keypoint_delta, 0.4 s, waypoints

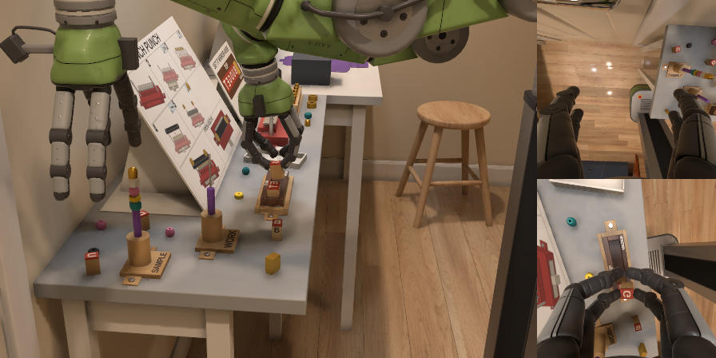R 18 456 1129, 18 98 9, 96 -16 -24, 2, tips 18 -11 143, 18 7 142, -18 16 146, -18 -15 146. L -183 286 696, 0 100 0, 7 0 100, 126, tips 18 74 147, 18 -74 147, -18 -74 147, -18 74 147. Base. Camera 542, 0 40 91, 100 0 0

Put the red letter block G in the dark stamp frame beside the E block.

R495517516503498505495499512t500519490i500474482m500464478r500537477 L500500499500501500500500500 B500500500
